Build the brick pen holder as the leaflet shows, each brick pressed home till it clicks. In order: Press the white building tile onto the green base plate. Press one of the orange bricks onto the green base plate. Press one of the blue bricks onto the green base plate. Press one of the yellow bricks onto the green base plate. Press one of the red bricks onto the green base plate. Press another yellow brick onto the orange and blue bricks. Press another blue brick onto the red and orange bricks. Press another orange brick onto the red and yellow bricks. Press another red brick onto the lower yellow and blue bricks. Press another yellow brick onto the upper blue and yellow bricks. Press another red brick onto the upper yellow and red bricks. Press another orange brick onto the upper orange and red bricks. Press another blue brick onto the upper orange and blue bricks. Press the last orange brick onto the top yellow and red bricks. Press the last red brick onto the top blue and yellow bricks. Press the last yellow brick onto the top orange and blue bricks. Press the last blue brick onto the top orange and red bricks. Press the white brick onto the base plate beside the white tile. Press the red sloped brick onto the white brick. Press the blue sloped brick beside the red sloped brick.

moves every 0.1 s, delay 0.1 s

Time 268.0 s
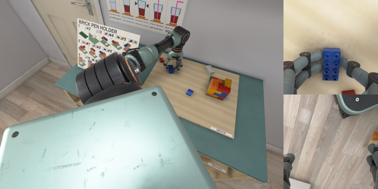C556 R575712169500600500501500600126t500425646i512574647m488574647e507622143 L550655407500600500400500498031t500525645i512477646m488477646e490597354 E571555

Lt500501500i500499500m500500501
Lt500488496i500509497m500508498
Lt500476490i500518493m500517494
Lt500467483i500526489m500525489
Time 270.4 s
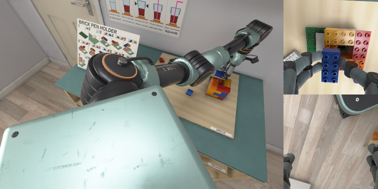C556 R575712169500600500501500600126t500425646i512574647m488574647e506622143 L613632373499600500456500410025t500521644i512479646m488479646e546582332 E571555

L499501499
hold
hold
L498502500501499499500
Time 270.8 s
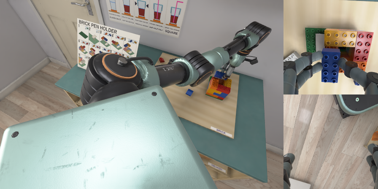C556 R575712169500600500501500600126t500425646i512574647m488574647e507622143 L613633373500600500455500410025t500521644i512479646m488479646e546582332 E571555

L498505500502499499500
L498509499502500499500
L499511497
L500509497
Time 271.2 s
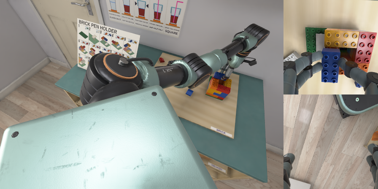C556 R575712169500600500501500600126t500425646i512574647m488574647e507622143 L613635373501600502456502410025t500521644i512479646m488479646e545585331 E571555

L500506498
L500504499
L499504499
L499507499499500498500
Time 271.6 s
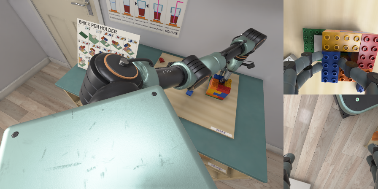C556 R575712169500600500501500600126t500425646i512574647m488574647e507622143 L613639373501600502456502410025t500521644i512479646m488479646e545586331 E571555

L498512499498500496500
L498517500498500495500
L498521500498500494500
L498521500498500494500
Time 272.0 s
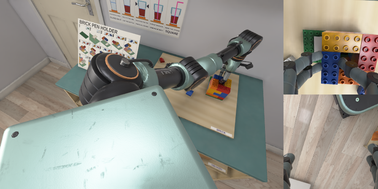C556 R576712170500600500501500600126t500425646i512574647m488574647e508622144 L614640374506600501456504410025t500521644i512479646m488479645e543589332 E571555

L498520500498500495500
hold
L499518500499500500500
hold
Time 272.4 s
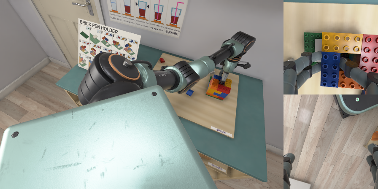C556 R576712170500600500501500600126t500425646i512574647m488574647e508622145 L615641374515599500456507410025t500521644i512479646m488479645e540594334 E571555

hold
L500510500500499509500t500476490i500520493m500519494
L500503499502499515500t500492497i500507498m500507498
L500499499501500512500t500501500i500499500m500499500
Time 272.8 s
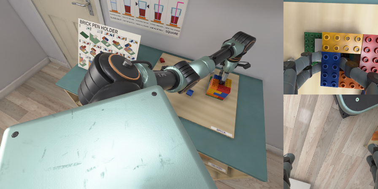C556 R576712170500600500501500600126t500425646i512574647m488574647e508622144 L615641374511599501457506410025t500521644i512479646m488479645e541592333 E571555

L499496499t500502500i500498500m500498500
L498494499t500502500i500497500m500497500
L498493499
L498486499
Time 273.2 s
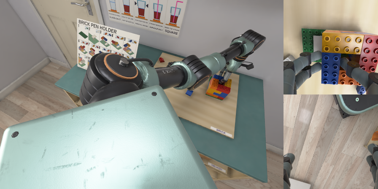C556 R575712169500600500501500600126t500425646i512574647m488574647e506622143 L613640373501600502456502410031t500524644i512477646m488476645e544586330 E571555

L499479500501500500500
L499481506505500498500t500501500i500498500
L499489512509500496500t500502501m500499501
L498496516510500495500t500503501i500498501m500498501
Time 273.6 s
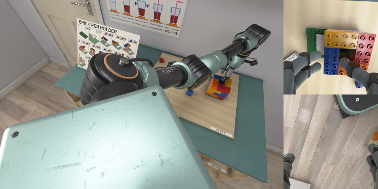C556 R575712169500600500501500600126t500425646i512574647m488574647e506622143 L613633374502600505456505410032t500525644i512475646m488475645e544586331 E571555

L499500517510500495500m500498501
L499504511507500497500
L499506503t500501500
L500509500m500499500
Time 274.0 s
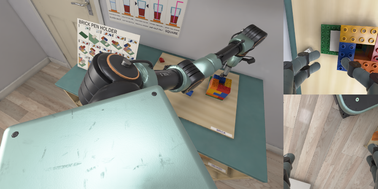C556 R575712169500600500501500600126t500425646i512574647m488574647e507622143 L614634380508598518457519412037t500527645i512473647m488474646e541591331 E571555

L499514500
L499517499
L499523500t500502501
L500523502t500505503
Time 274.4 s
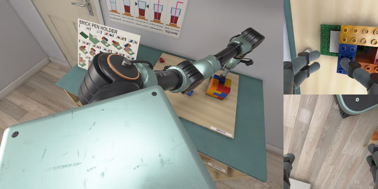C556 R575712170500600500501500600126t500425646i512574647m488574647e508622144 L614636381508598518457520412035t500525643i512473647m488473646e542592332 E571555

L500522503t500507504
Lt500510505
Lt500511506
L500519504t500512506
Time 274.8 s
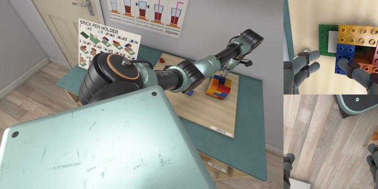C556 R576712170500600500501500600126t500425646i512574647m488574647e508622145 L615637381509598517457519412032t500522642i512473647m488473646e543591333 E571555

L500511503t500513506
L500501503t500514506
L500494502t500515505
L498489501t500514503
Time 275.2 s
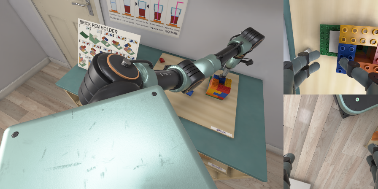C556 R575712170500600500501500600126t500425646i512574647m488574647e507622144 L614635381508598517457519412036t500526646i512473647m488473646e542591332 E571555

L490489503500496499500t500510501
L480492508499492500500t500507499i500498499m500498500
L466496519498485501500t500505498i500490500m500490501
L455499528497479501500t500507497i500484500m500484500
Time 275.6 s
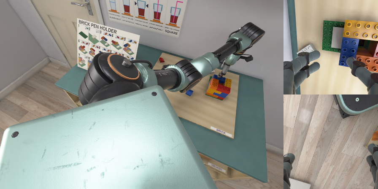C556 R575712169500600500501500600126t500425646i512574647m488574647e506622143 L610632382507598517462519409049t500539648i512473647m488472646e539592333 E571555

L450502531496476500500t500505498i500486500
L449505531496476500500
L447507531496476500500
L447508531496476500500
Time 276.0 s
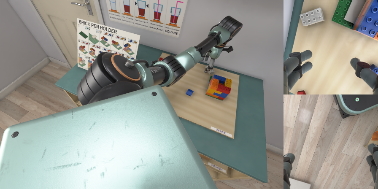C556 R575712169500600500501500600126t500425646i512574647m488574647e507622143 L590633395501599513494514401070t500545646i512458647m488458646e526595342 E571555

L447509531495476500500
L448510531496476499500
L447510531496476499500
L448510530496476499500
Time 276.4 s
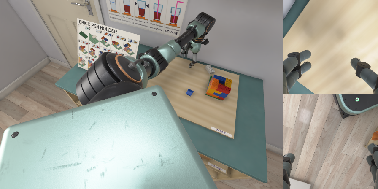C556 R575712169500600500501500600126t500425646i512574647m488574647e507622143 L568637408498600507529507405071t500545646i512457647m488457646e510594352 E571555

L450509530497476498500
L452508528497478498500
L464506520498484498500
L478505511499490499500
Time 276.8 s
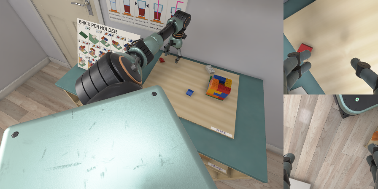C556 R575712169500600500501500600126t500425646i512574647m488574647e507622143 L546642421499600501560501420071t500545646i512457647m488457646e497588359 E571555

L490503504
L497500501
hold
hold
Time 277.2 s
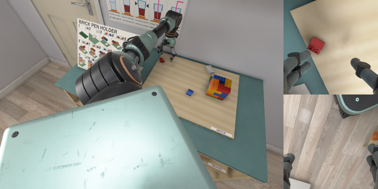C556 R575712169500600500501500600126t500425646i512574647m488574647e507622143 L541644424500600500567500426071t500545646i512457647m488457646e494587360 E571555

B500500499
B500502492
B499506480
B498510465
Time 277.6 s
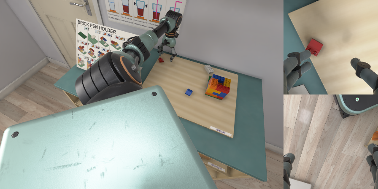C556 R575712169500600500501500600126t500425646i512574647m488574647e508622143 L541644424500600500567500426071t500545646i512457647m488457646e493587360 E571555

B497513452
B497516441
B496519432
B496520428
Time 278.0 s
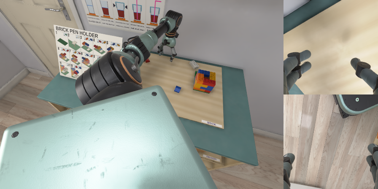C556 R575712169500600500501500600126t500425646i512574647m488574647e510622143 L541644424500600500567500426071t500545646i512457647m488457646e491587359 E571555

B496520427
B497520428
B497519431
B497516440
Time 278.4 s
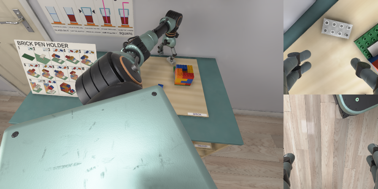C556 R575712169500600500501500600126t500425646i512574647m488574647e510622143 L541644424500600500567500426071t500545646i512457647m488457646e491587359 E571555

B497514450
B498510463
B499506478
hold
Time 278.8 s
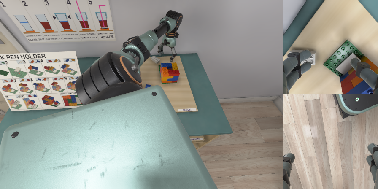C556 R575712169500600500501500600126t500425646i512574647m488574647e508622143 L541644424500600500567500426071t500545646i512457647m488457646e493587360 E571555

hold
hold
L499498499
hold
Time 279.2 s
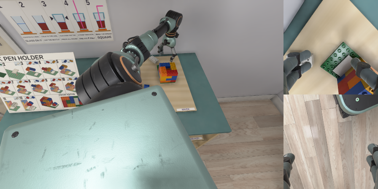C556 R575712169500600500501500600126t500425646i512574647m488574647e507622143 L541644424500600500567500426071t500545646i512457647m488457646e494587360 E571555

hold
hold
L499490499
L499480498
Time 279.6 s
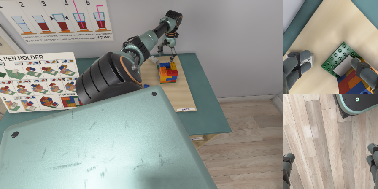C556 R575712169500600500501500600126t500425646i512574647m488574647e507622143 L541644424500600500567500426071t500545646i512457647m488457646e494587360 E571555

L494475496
L489476493501500499500
L481482491501500498500
L476489490502500498500
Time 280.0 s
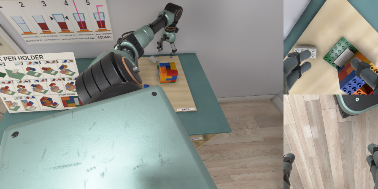C556 R575712169500600500501500600126t500425646i512574647m488574647e507622143 L538634423501600501567500426071t500545646i512457647m488457646e488584362 E571555

L474494492501500498500
L476499499501500498500
L477503506502499497500
L480508514502499497500
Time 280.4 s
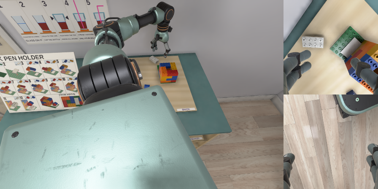C556 R575712169500600500501500600126t500425646i512574647m488574647e507622143 L528633421503600504567501426071t500545646i512457647m488457646e470573365 E571555

L483515523502500497500
L488523525502500497500
L493526520
L497520511
